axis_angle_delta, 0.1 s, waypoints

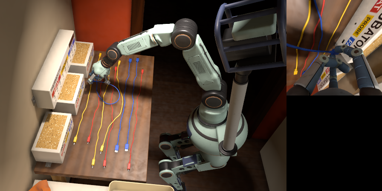R 591 -91 66, 50 -2 -86, 86 -4 50, 21, tips 0 28 103, 13 2 142, -14 2 143. Base. Camera 345 938 1129, -2 -67 -74, -100 -5 7

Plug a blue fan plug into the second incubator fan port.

position: 0.6 1.6 -1.8; gripper: 0.7; thumb: 0.0 0.0 0.0; index: -2.1 -0.2 -1.2; middle: 2.0 -0.4 -1.1
base: 0.0 0.0 0.0
